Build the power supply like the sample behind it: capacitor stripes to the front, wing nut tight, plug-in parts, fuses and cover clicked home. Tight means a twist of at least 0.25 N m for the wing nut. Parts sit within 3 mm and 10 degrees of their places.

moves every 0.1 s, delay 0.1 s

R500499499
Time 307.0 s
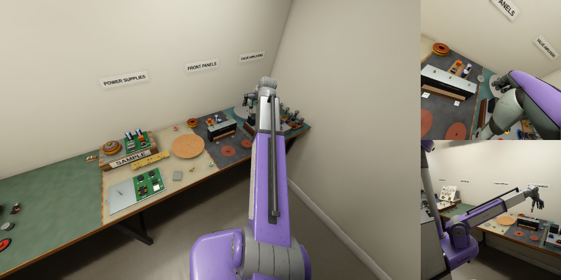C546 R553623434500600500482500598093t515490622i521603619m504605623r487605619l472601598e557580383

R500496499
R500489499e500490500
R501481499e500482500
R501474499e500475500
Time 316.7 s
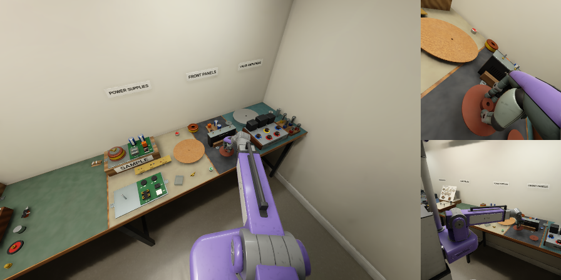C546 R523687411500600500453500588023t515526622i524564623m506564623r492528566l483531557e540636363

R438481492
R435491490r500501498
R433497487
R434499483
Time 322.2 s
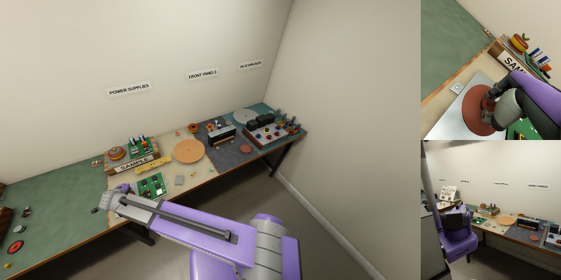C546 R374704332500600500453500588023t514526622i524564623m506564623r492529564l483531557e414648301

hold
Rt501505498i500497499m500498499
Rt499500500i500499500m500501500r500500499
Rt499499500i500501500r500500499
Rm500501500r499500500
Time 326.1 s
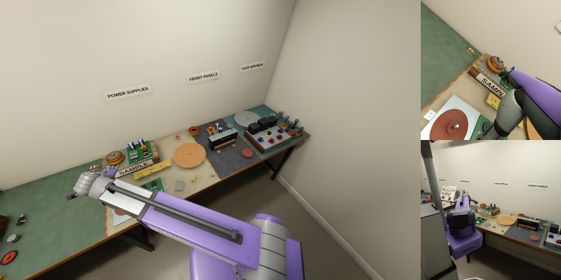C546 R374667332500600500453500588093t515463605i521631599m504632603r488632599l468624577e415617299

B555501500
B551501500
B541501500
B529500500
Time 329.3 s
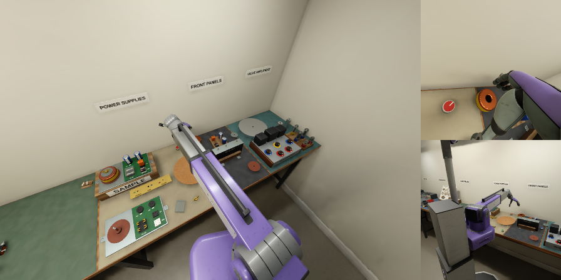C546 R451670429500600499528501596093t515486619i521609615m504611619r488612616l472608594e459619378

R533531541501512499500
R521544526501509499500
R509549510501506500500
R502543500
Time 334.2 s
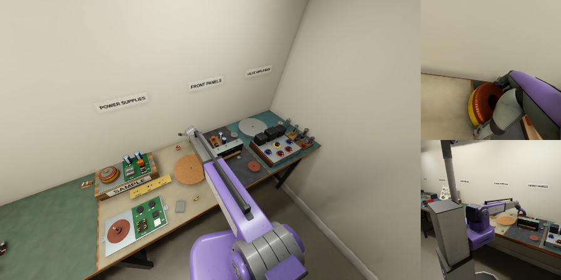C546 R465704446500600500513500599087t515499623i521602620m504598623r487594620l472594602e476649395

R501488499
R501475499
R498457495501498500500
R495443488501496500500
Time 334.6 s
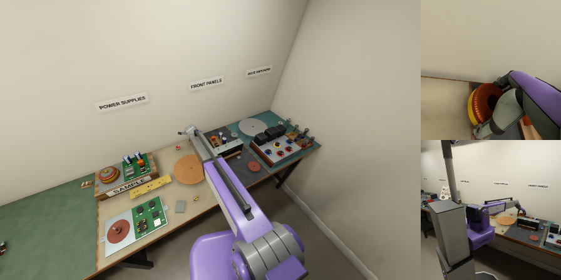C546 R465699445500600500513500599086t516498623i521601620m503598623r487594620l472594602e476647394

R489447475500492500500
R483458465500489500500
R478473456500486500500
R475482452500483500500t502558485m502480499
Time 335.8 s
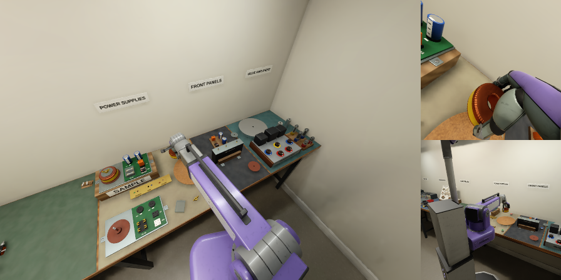C546 R438679394500600501450500587086t515498623i522601620m504598623r487594620l472594602e471628353

R474496449499481500500
R474496449499481500500
R474497450499481501500
R473497449500481501500
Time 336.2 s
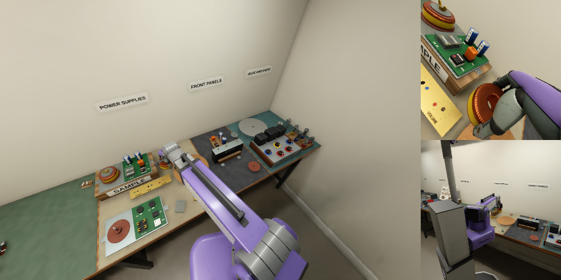C546 R427679374501600501429500571086t515498623i522601620m504598623r487594620l472594602e467628339

R473497449500481500500
R474496449499481500500
R474496449499481500500
R473497448499480501500
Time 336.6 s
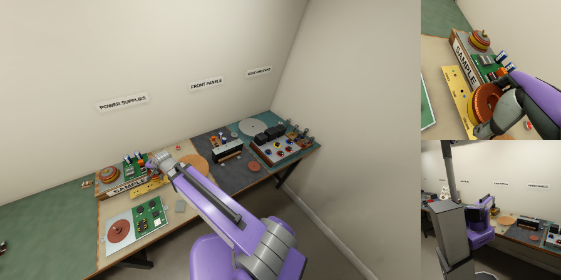C546 R417679354501600501413500550086t515498623i522601620m504598623r487594620l472594602e462628327

R473497448499480501500
R473497449499481500500
R474496450499481500500
R473496449499481500500
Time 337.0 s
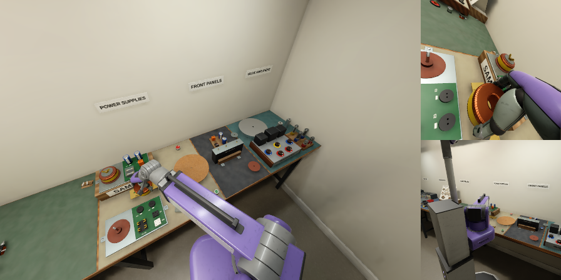C546 R406680333501600501403501524086t515498623i522601620m505598623r487594620l472594602e456628317

R473496449499481501500
R473497449499481501500
R473498449500482500500
R473500449500485500500i498472503r501495500
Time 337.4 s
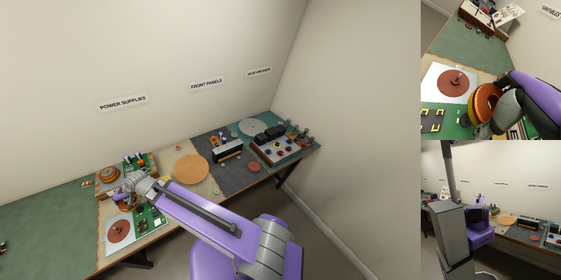C546 R395680313500600501400500498086t515498623i522601620m505598623r487594620l472594602e447628307

R473503450499489501500
R475509453499492501500
R482523466
R490535481499498500500
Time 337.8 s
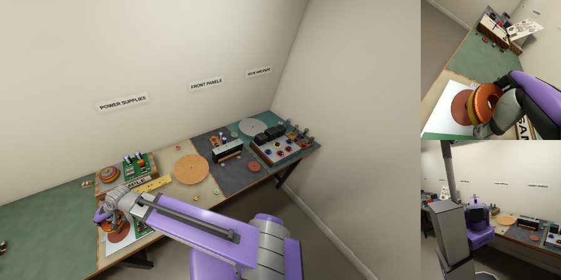C546 R384684293500600501401500483086t515499623i521601620m504598623r488594620l472594602e436630295

R497536494
R500526498
R501512500
hold
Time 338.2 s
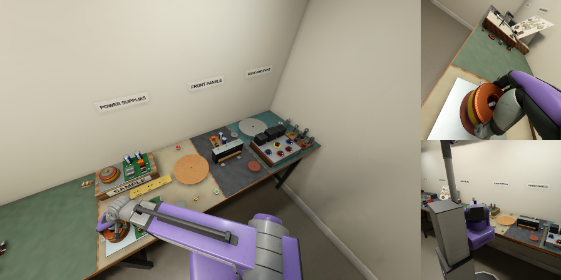C546 R383697290501600500402501482086t515499623i521601620m504598623r488594620l472594602e433641292

R501497501
hold
R501496500
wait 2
R501497500
R500498501
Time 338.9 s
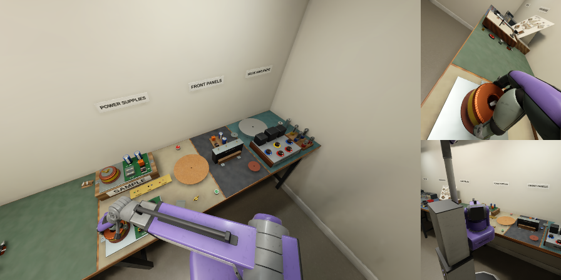C546 R383698290500600500402500482086t515499623i521601620m504598623r488594620l472594602e433643292

R500499501
R501500501
R501501500
R501501500
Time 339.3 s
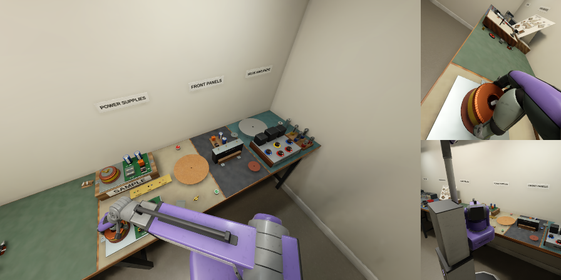C546 R383700291501600500402501482086t515499623i521601620m504598623r488594620l472594602e433644292

R501500500
R501500500
R501501500
R501501500
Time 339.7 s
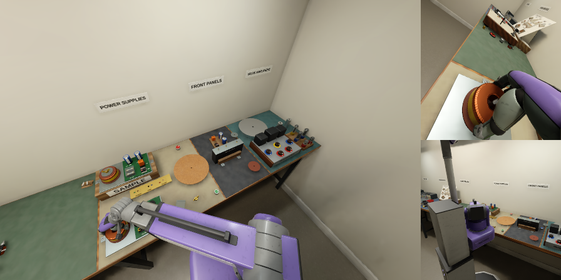C546 R382701291500600500402500482086t515499623i521601620m504598623r488594620l472594602e433645292

R501500500t503557485i498473503m501478499
R501496500
hold
hold
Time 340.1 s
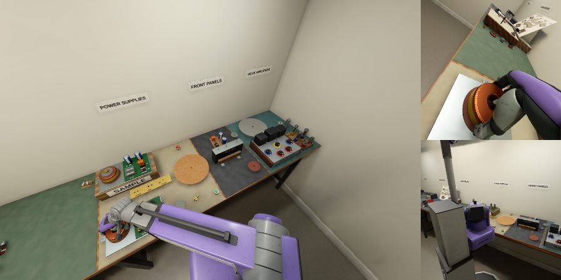C546 R382701291501600500402501482086t515499623i521601620m504598623r488594620l472594602e433645292

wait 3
Rt503556487i498474504m501479500
R501500500t500528499i499488503m501490501r500497500
Rt500499500i500499500m500500499r500501500
Ri500500499m500501500l500501500
Rm500501500
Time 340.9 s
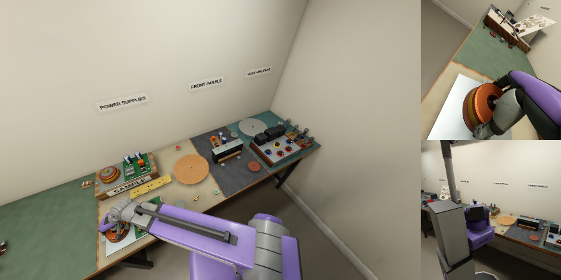C546 R382702291501600500402501482090t515496623i521602619m504599623r487594620l472594602e433646292

Rt500501499i500501499m500501500r500501500l500502499
Rt500500499i500502499m500501500r500502500
Rm500502500
R501497500m500501500
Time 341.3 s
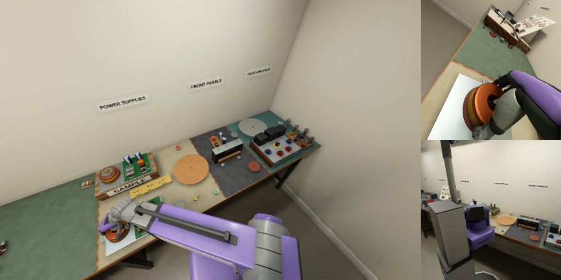C546 R382702291500600500402500482092t515495622i521603618m504601623r487596620l471596601e433646292

R501486500i500499500
R501471500i500498501
R502452501
R505440504t500498500i500500501m500501500r500502500l500502499
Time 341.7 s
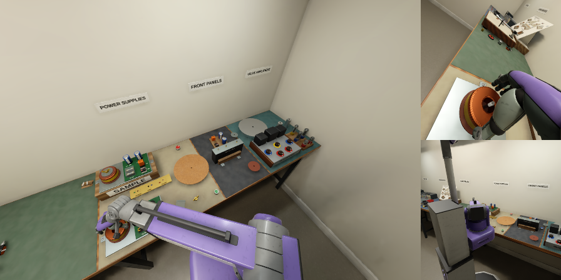C546 R382694291500600500402500482092t515495622i521603618m504602623r487597620l471596601e433641292

R514439516500502500500t500496500i500502500m500505499r500506500l500504498
R523447531500503500500t500495499r500506500l500506496
R529466550500505500500t500495499i500502499r500506499l500505497
R531485563500506500500r500505499l500504498
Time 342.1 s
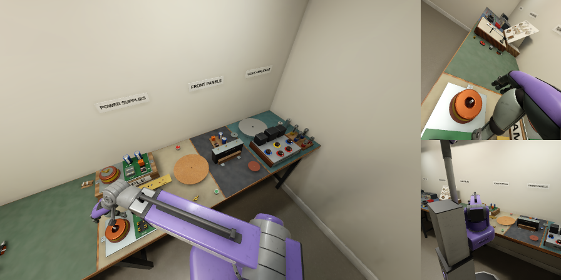C546 R388672299500600500401500485093t515491622i521604619m504606622r487603620l471601599e438623296

R533497569500507500500m500501500r500504499
R536499567500507500500t500499500
R541500566500507500500
R545500564501506500500
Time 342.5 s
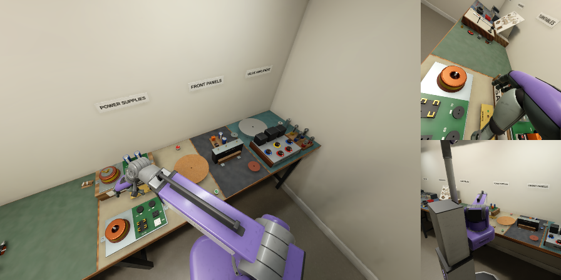C546 R402670325500600499400500494093t515489621i521605618m504607622r487607618l471603597e449620315

R549500560501506499500
R553500558501505499500
R555500554501505499500
R558500550501505500500
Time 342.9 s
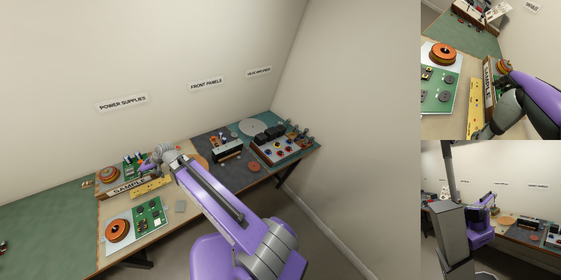C546 R421670349499600500400499502093t515488621i521605618m504607622r487607618l471603597e465620332

R561500546500505500500
R564500543500505499500
R566500540501504499500
R568500537501504499500
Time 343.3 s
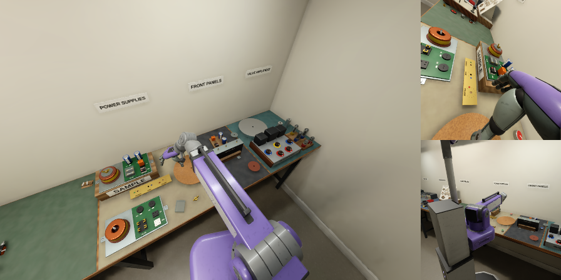C546 R445670367499600500400499509093t515488621i521605618m504607622r487607618l471603597e484620346

R570500533500505499500
R571500531500505499500
R573500528500504499500
R574501525500504499500
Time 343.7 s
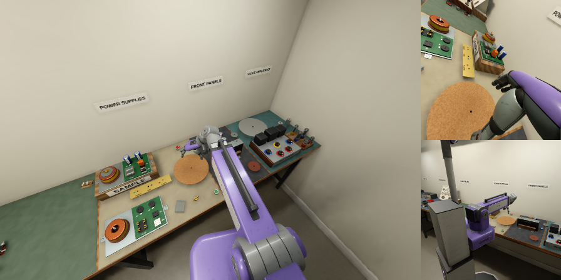C546 R472670380499600500401499515093t515488621i521605618m504607622r487607618l471603597e505620355

R575501520500505499500
R575500516501505499500
R577500512501505499500
R576500508500505499500
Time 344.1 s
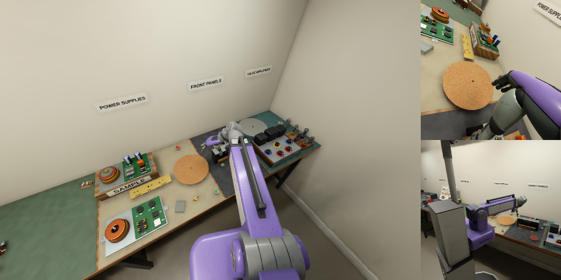C546 R502670388499600500402499521093t515488621i521605618m504607622r487607618l471603597e529621361

R577501504500505499500
R577501500500506499500
R577501495500506499500
R577500490500507499500
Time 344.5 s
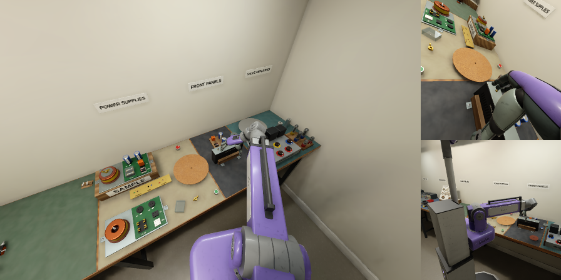C546 R532671390499600501404498528093t515488621i521605618m504607622r487607618l471603597e552621361

R575500486499507499500
R573503484499508499500
R569515489500508499500
R560530496500506499500
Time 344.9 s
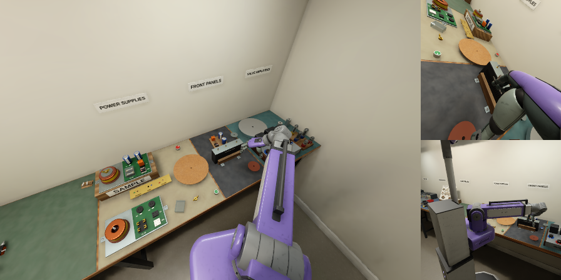C546 R562671385498600500408498538093t515488621i521605618m504607622r487607618l471603597e576621355

R540547501499504499500
R518556501499503499500
R504549500
R500534500
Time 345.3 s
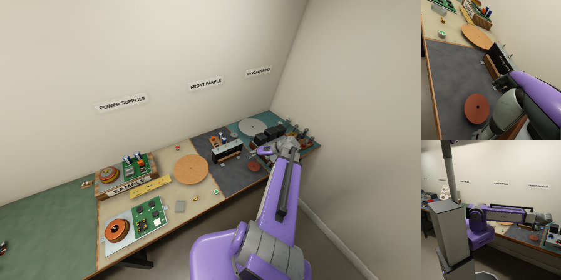C546 R575690384499600500410499543093t515488621i521605618m504607622r487607618l471603597e590635355

R500517500
hold
hold
hold
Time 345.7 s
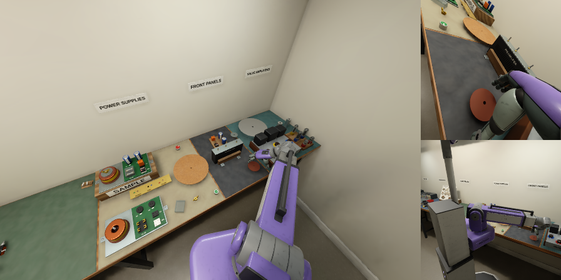C546 R575697385499600500410499543093t515488621i521605618m504607622r487607618l471603597e590642355

hold
hold
R499500500
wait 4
Ri501500500r500493502l500499501
Rt500501501i501499501m501499501r500470502l501483507
Ri502499501m502498501r502439486l505453503
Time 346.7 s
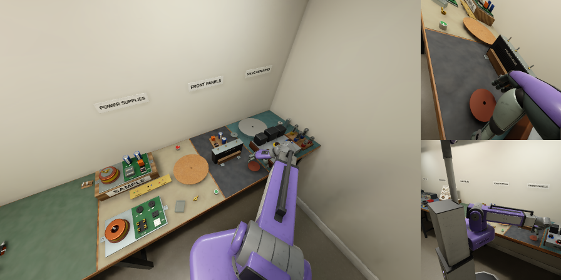C546 R575697385499600500410499543093t515488621i522605618m504607622r487606619l471603597e589642355

Rr503435465l508438486
Rr503455462l509447468
Rr501481471l506472470
Ri500499500r501495487
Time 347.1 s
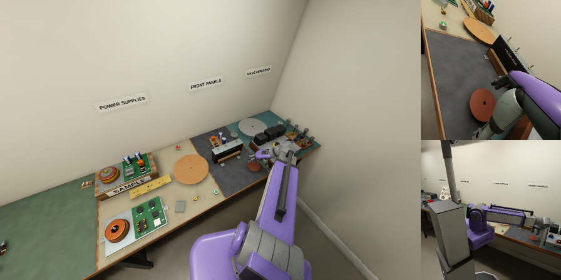C546 R575697385499600500410499544093t514489622i523604619m506606623r490536593l478542590e589642355

Rl502499497
R499502501t501504501i500498501m500498501r501499496l501500497
R496507504t501515502i500494502m500492501r501499496l502499497
R493512506t500504501i500499501m500498501r500500497l501500498
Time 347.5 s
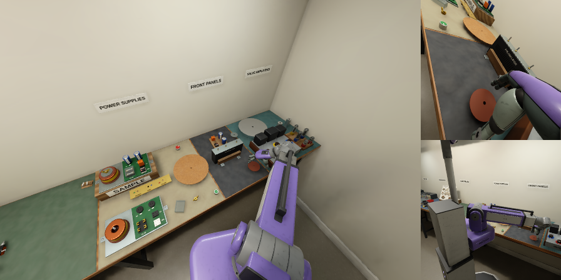C546 R575697385499600500410499544093t515490622i523603619m506605623r491532580l481533573e589642355

R492516507t500514502i500494502m500493501r500499497l501500497
R494517505t500493498i500502499m500503499r500501500l500501501
R497514502
R500509500r500500501
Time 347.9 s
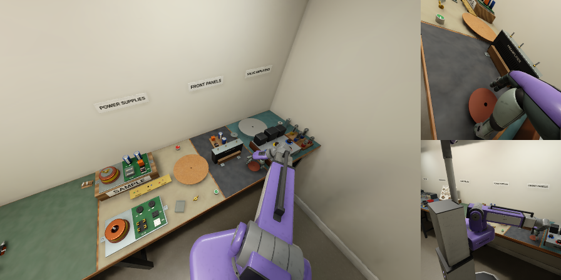C546 R572703387499600500410500543083t515501624i523598621m506599624r491531577l482532569e587647357

hold
R500501500
hold
hold
Rt500503500i500499500m500498500
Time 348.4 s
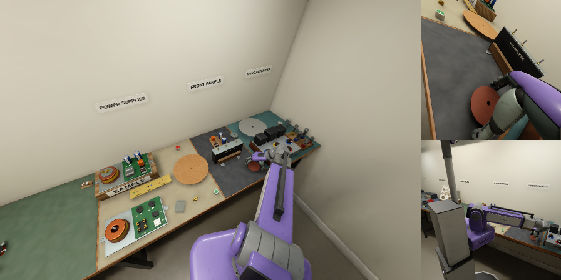C546 R572706388499600500410499544093t515492622i523602620m506603623r491531579l481533571e587650357

Rt500506500i500496501m500495500
Ri500497501m500495500
Rt500505500i500499500m500495500
R500499500t500505500m500495500
Rt500505500i500498500m500495500
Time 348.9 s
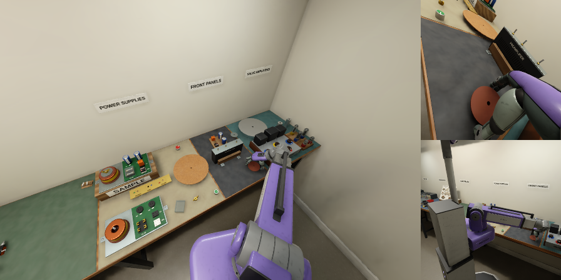C546 R572706388499600500410499544085t515499622i523599621m506598623r491531579l481533571e587650357

Rt500505500i501500500m500495500
Rt500504500i500497501m500495500
Rt500499500i500494502m501500500
Ri500491502
Ri500489502
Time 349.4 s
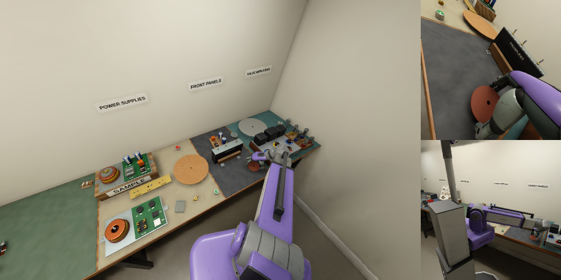C546 R572706388499600500410499543079t516502622i524596621m506594623r491531579l481533571e587650358

Rt500504500i500493501m500498500r500500499l501500500
Rt500511500i499493501m499495500r500499496l501499497
Rl502499496
Rm500497500r500499496
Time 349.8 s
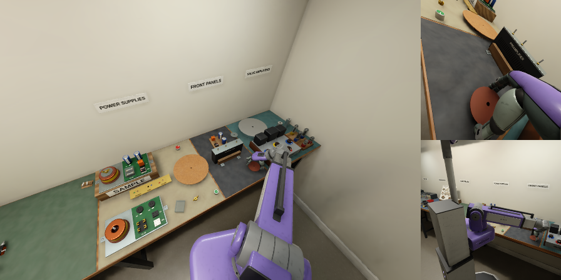C546 R572706388499600500410499543077t515500622i524592622m507593623r491531578l482532570e587649358

Rt501508500r500499496l502499496
hold
R500493499r500499496l501499496
R500481499r500499496l501500496
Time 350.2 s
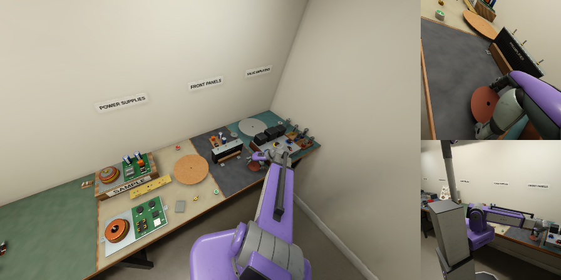C546 R572705388499600500410499543076t515501622i524592622m506593623r492530573l483531564e587649358

R500465499
R500450500500499500500r500499496l501500498
R495441498500498500500r500500496l500500498
R486438493500497500500
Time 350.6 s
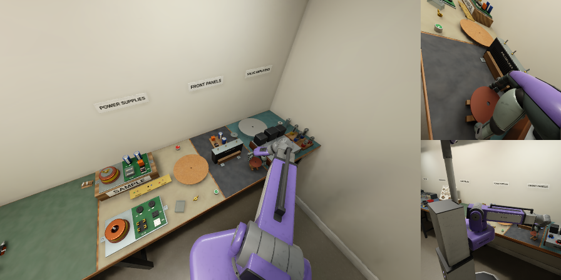C546 R572690387499600500410500543076t516501622i524592622m506593623r492529569l484531560e587639357

R470446493500496500500
R452463498500494500500r500500497
R439480504500493500500
R432492509500493501500
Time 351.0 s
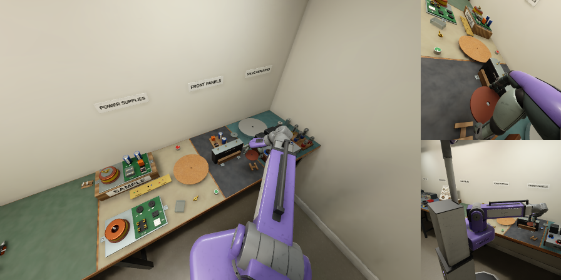C546 R558671386500600500407500537076t516501622i524592622m506593623r492529567l483531559e578622356

R430497510500493501500
R430499508500493501500
R430499504500494501500
R429500501501494501500
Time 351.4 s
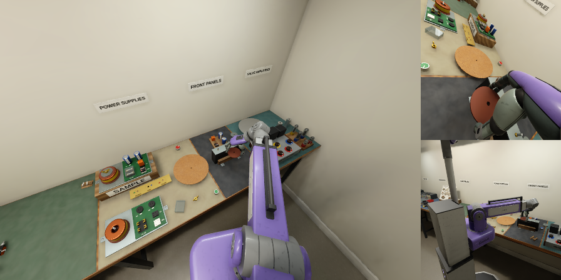C546 R530670389500600500404500527076t516501622i524592622m506593623r492529566l483531559e556620360

R430500497501495501500
R430499494500495501500
R431499490500495501500
R431499486501495501500
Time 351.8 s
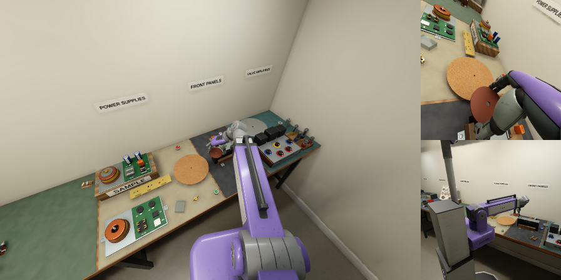C546 R502670388501600500402501520076t516501622i524592622m506593623r492529566l483531559e534620361

R433499482501496501500
R434499479500496502500
R433499475500496502500
R435499472500496501500
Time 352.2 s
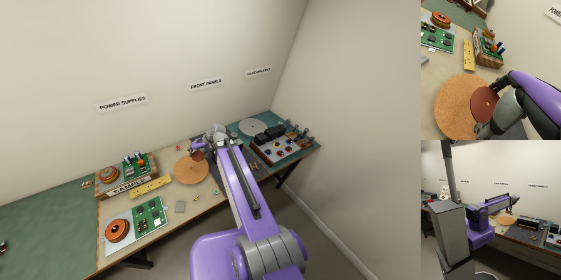C546 R475670381500600500401500514076t516501622i524592622m506593623r492529566l483531559e512620357

R436499469500496501500
R438499468500496501500
R439499466500496501500
R439499463500495501500
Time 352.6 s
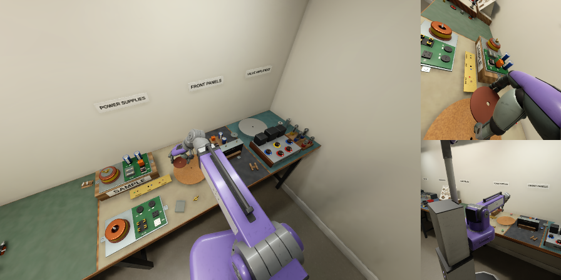C546 R449670368501600500400501509076t516502622i524592622m506593623r492529566l483531559e492620349

R443500461500495502500
R444499457500496502500
R448499454500496501500
R450499451500495501500t499508500r500501498
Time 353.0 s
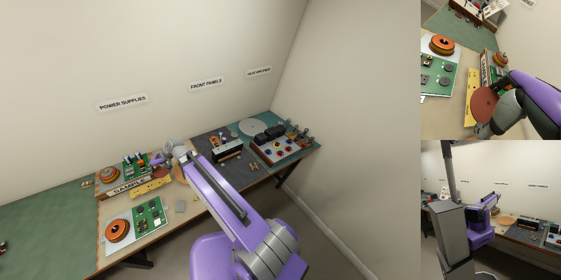C546 R426670352500600501400500503076t516502622i524592622m506593623r492529566l483531559e473620338

R453499449500495501500
R454499445499495501500
R458499443499495501500
R461500441499494501500
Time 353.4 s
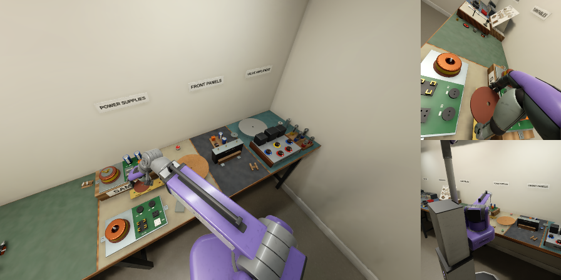C546 R407669332500600500400500496076t515502622i524592622m506593623r492529566l483531559e457620323

R465500439500494501500
R468500437500493501500
R469504437500494501500t501508500
R470512441499495501500
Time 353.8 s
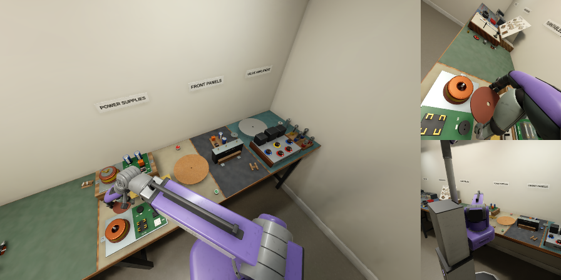C546 R393670307500600501401500487076t515502622i524592622m506593623r492529566l483531559e445620306

R473525454499496501500
R479539472499497501500
R487543488
R495537496
